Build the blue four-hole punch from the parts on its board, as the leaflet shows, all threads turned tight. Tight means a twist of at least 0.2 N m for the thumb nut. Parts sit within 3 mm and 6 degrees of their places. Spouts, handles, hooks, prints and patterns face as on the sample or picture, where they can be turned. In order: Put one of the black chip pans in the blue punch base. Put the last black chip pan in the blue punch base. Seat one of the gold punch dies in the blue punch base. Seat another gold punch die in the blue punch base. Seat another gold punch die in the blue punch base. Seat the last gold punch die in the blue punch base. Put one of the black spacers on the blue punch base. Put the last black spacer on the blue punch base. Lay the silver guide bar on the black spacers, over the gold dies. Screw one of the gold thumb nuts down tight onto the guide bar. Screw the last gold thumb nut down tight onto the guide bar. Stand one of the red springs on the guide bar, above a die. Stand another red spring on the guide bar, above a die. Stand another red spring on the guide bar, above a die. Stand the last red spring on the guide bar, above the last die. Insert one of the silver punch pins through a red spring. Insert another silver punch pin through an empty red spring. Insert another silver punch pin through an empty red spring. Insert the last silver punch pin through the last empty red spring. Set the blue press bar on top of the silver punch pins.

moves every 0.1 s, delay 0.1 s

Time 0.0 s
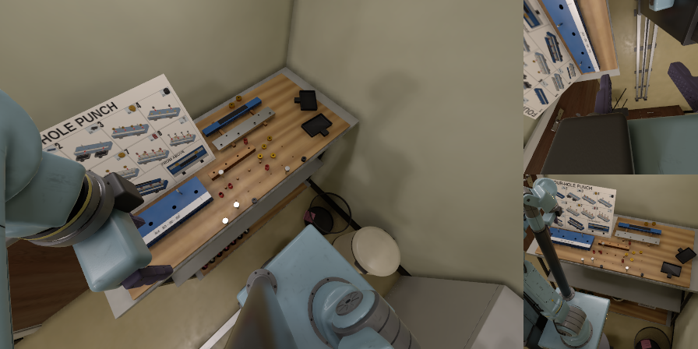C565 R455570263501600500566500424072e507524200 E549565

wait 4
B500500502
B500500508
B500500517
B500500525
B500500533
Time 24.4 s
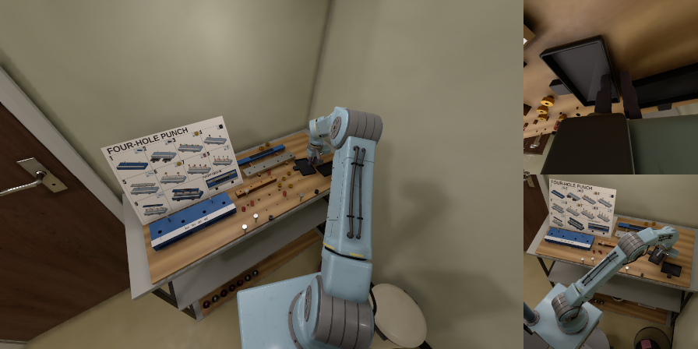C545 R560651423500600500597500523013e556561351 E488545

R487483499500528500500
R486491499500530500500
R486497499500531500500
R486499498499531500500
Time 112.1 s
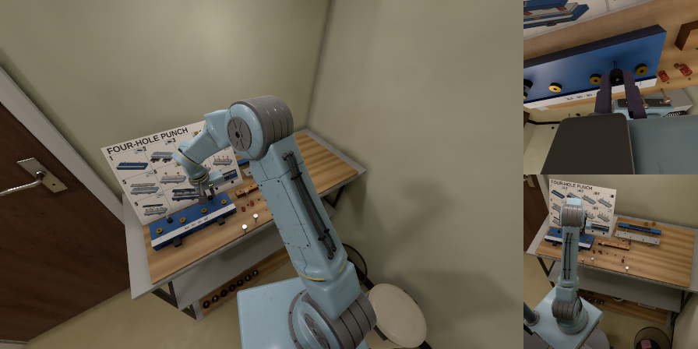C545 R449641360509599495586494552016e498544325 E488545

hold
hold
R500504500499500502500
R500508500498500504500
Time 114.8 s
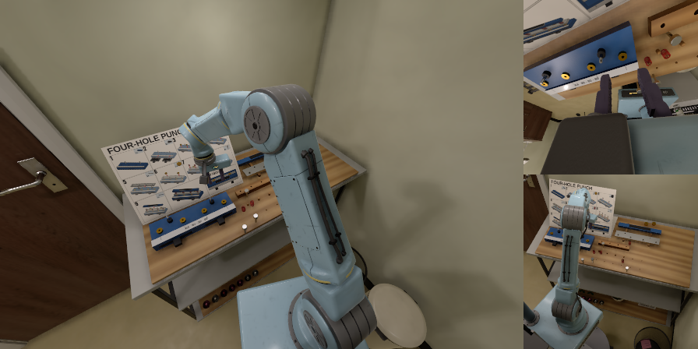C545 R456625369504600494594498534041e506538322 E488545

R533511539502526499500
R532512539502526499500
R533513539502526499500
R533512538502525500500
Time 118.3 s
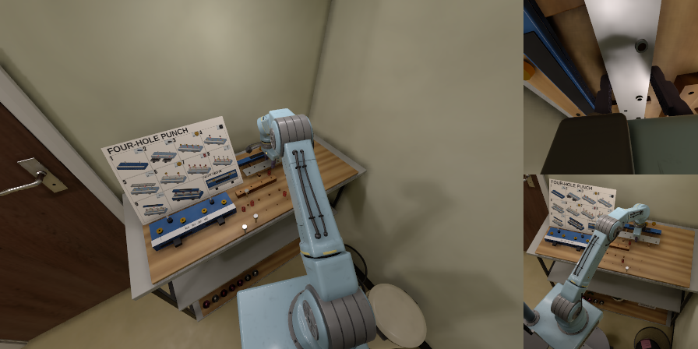C545 R507652428500600500552500415048e518568355 E488545

R500500500500500500490
R500500500500500500490
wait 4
R500493500
R500483500
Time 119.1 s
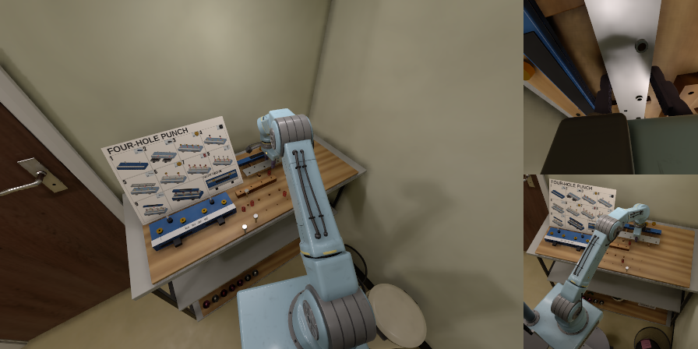C545 R507652428500600500552500415047e518568355 E488545

R500467500
R500454500
R500447500
R499447499
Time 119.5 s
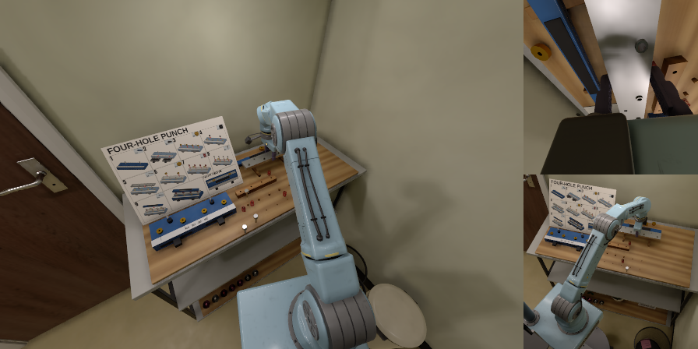C545 R507634428500600500552500415047e519561351 E488545

R492452491
R483461481
R474480471
R468497464
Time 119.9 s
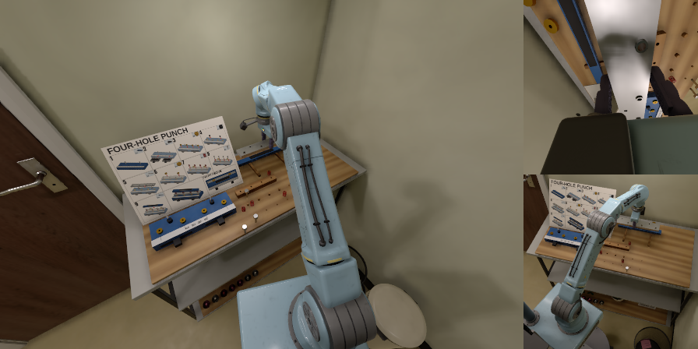C545 R500618420500600500552500414047e516551343 E488545

R465506461
R465508460
R465509460
R465508461
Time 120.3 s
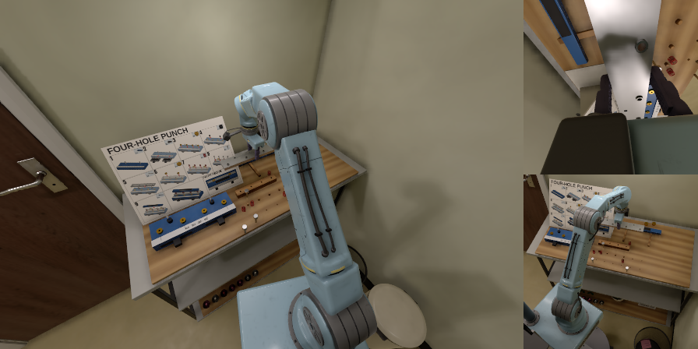C545 R486622405500600501552501414047e511545334 E488545

R465508461
R465508460
R466508460
R466508461e488495483
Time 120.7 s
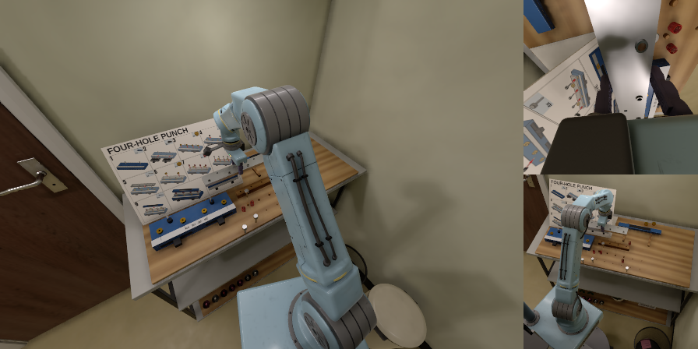C545 R469626386500600501552501414047e503539322 E488545

R465508460e488496484
R465508461
R466508461
R466509461
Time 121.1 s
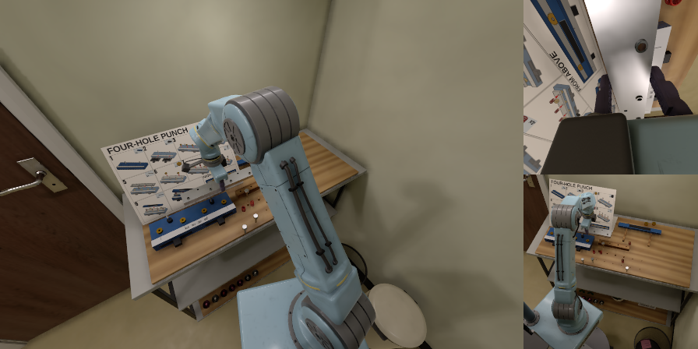C545 R454631369500600500552500414047e497538315 E488545

R466508461
R468507463
R473506469
R478505474
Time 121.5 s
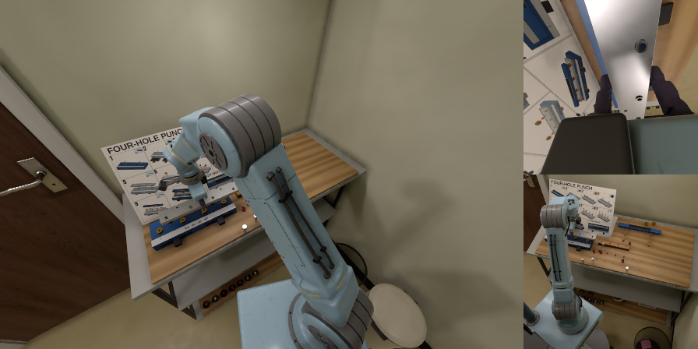C545 R440634353500600500552500414047e490538308 E488545

R486504483
R492503490
R497501496
hold
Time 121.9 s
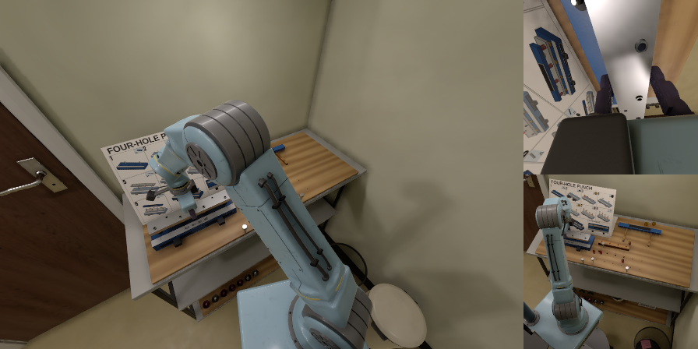C545 R436636348500600500552500414047e487539306 E488545

R500499500
hold
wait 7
R498499503
R496499507
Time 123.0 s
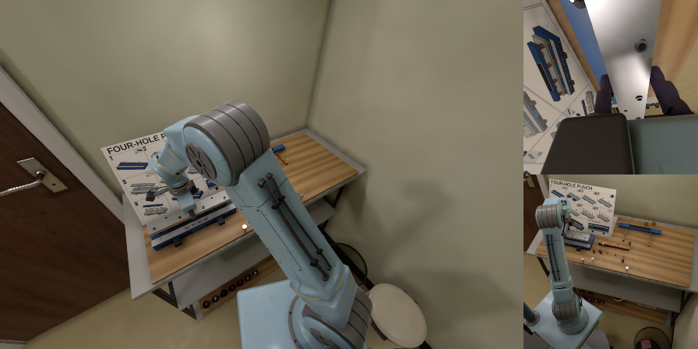C545 R436636348500600500552500414047e487539306 E488545

R494500511501500500500
R493500512
R494500509501500501500
R496500506
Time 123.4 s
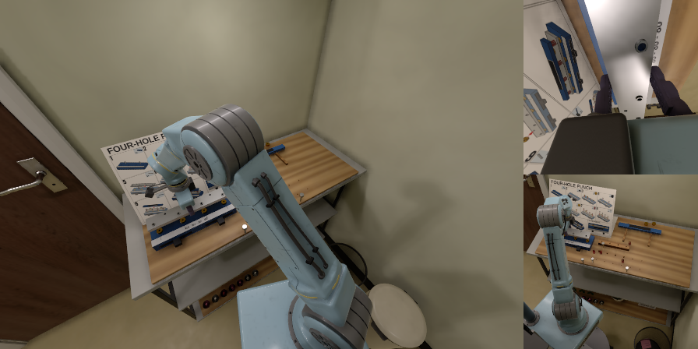C545 R433637353499600502552502414047e485542309 E488545

R498501502501500501500
R499503500502500501500
R501503500
R501503500
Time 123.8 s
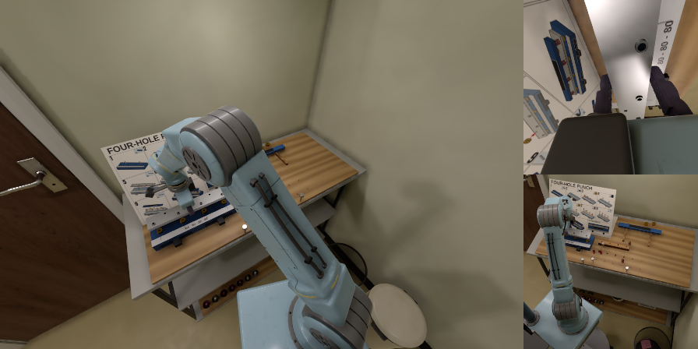C545 R432638354498600504552504415047e484542309 E488545

R501504500
R500504499
R500504499
R501505499
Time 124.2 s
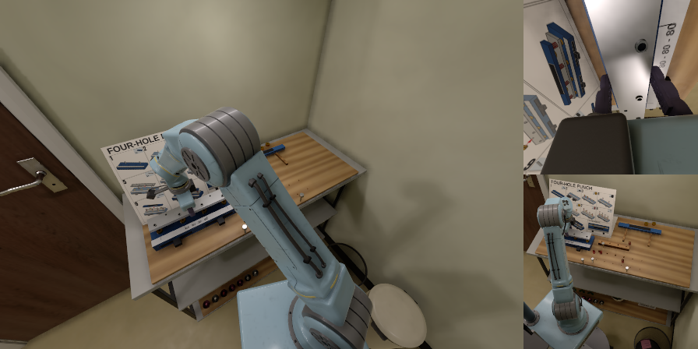C545 R432640354498600504552504414047e484543309 E488545

R501505499
R500504499
R500502499
hold
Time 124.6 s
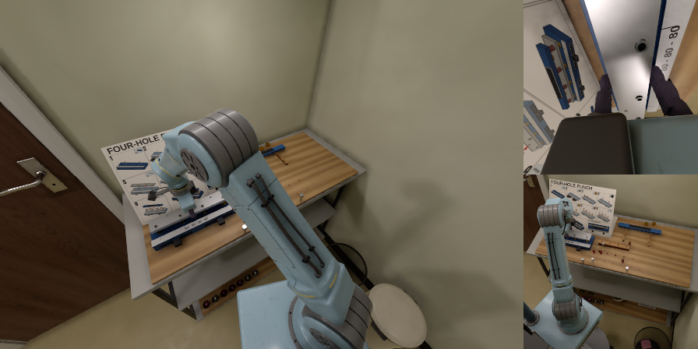C545 R432642354498600504552504414047e483543309 E488545

hold
R500500499
R500498499
hold
R500498499
R500500499
R500502499
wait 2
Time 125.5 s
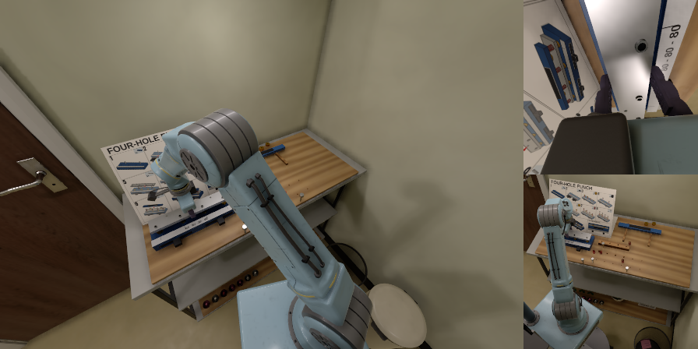C545 R432642354498600504552505414047e483544309 E488545

hold
R500502499498500499500
R500505500496500498500
R500506500496500498500
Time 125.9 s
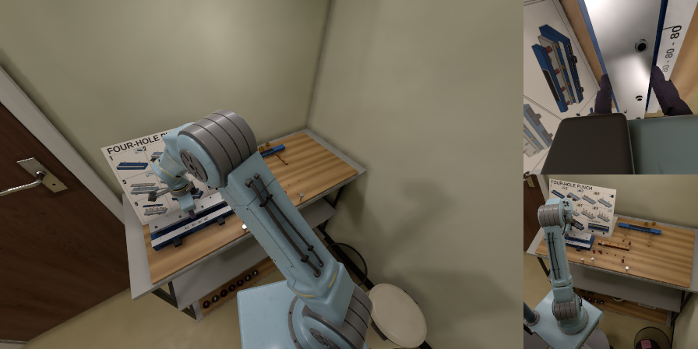C545 R432644354499600501552501414047e482545311 E488545

R500504500
R500501500
hold
hold
R500501500500500500510
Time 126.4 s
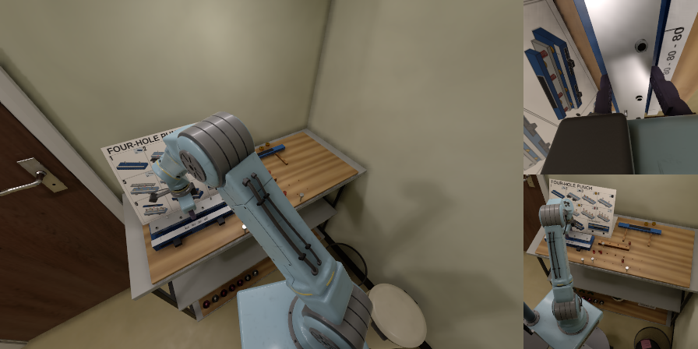C545 R432645354500600500552500414047e481546312 E488545

R500501500500500500506
R500501500
hold
hold
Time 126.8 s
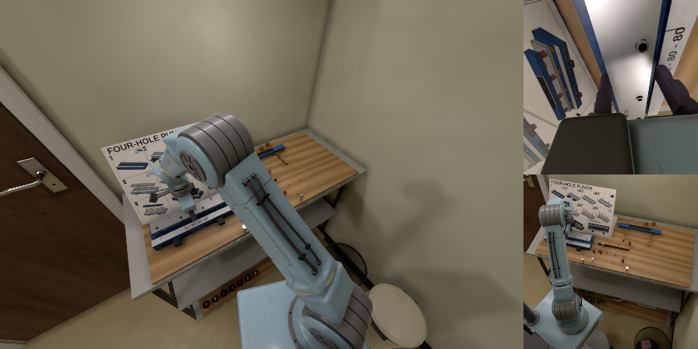C545 R432645354500600500552500414054e481546312 E488545

hold
hold
R500499501
R499497502
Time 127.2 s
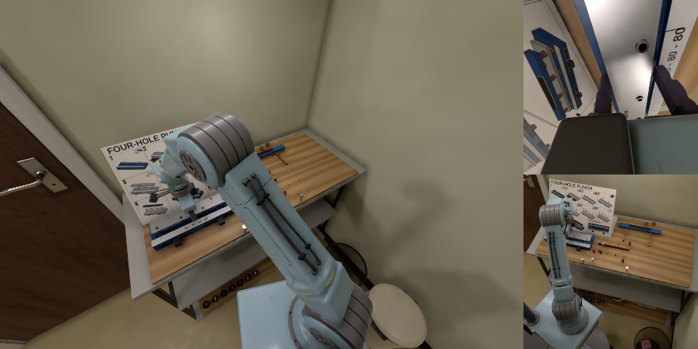C545 R432645354500600500552500414054e481546312 E488545

R499492501
R501484501
R507472504500497500500
R515465510501493500479
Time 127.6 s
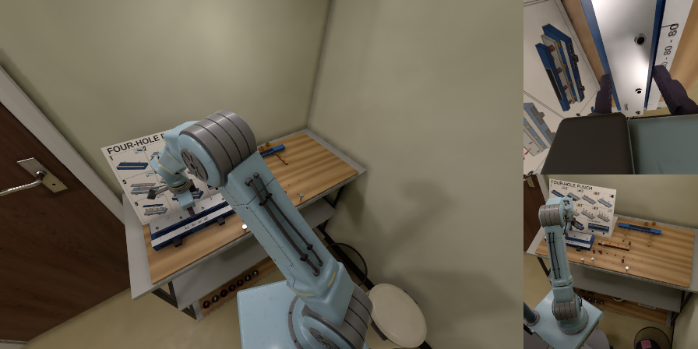C545 R433638355500600500553500415054e484543311 E488545

R529475518502488501500
R539491525503484502500
R544501529503483502500
R545503528504482501500
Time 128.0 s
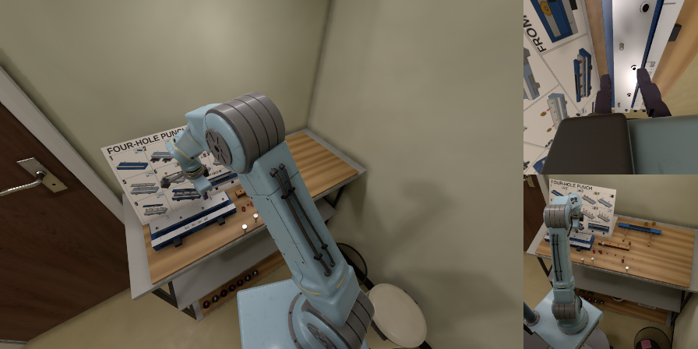C545 R448632365497600504570504429033e496537313 E488545

R545505529504481501500
R544505530504481501500
R542505532504482500500
R540505535504481500500
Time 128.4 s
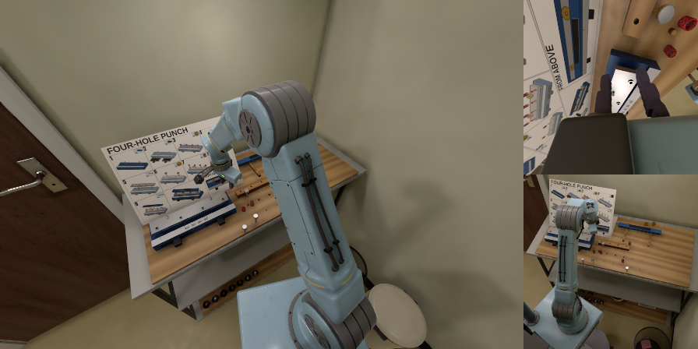C545 R468634378495599509587509452033e507536320 E488545

R537506539504480500500
R533505542505481500500
R529505545506481500500e524513527
R525506547506480499500e523517529
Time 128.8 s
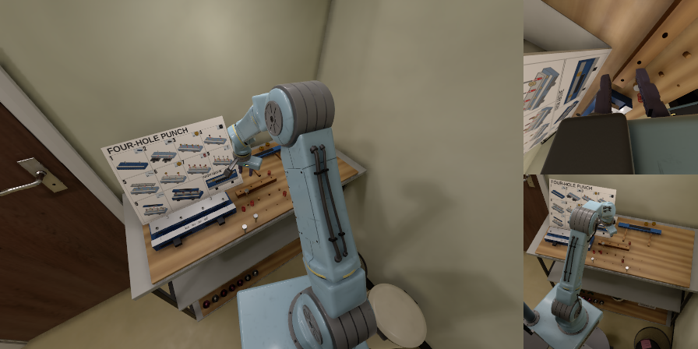C545 R482636396491599514597511481033e518540330 E488545

R520506550505481499500
R515505551505481499500
R513505552506482499500
R510505552506483499500
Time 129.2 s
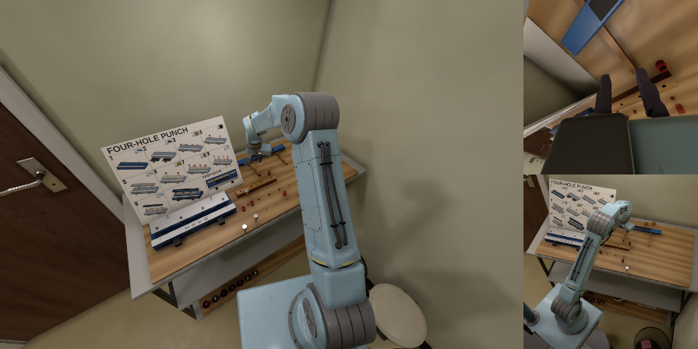C545 R490638418489598518599510510033e525550344 E488545

R509505553506482498500
R508505552506483498500
R508505551506484498500
R507505548506485498500
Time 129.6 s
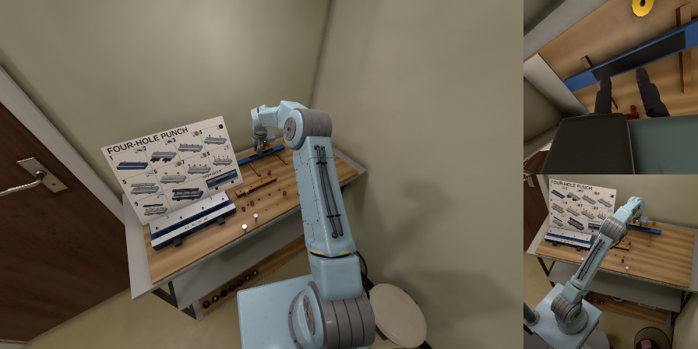C545 R494640441486596523593505536033e528567357 E488545

R507507540505487498500
R505510531504489499500
R501511519503493500500
R500511508
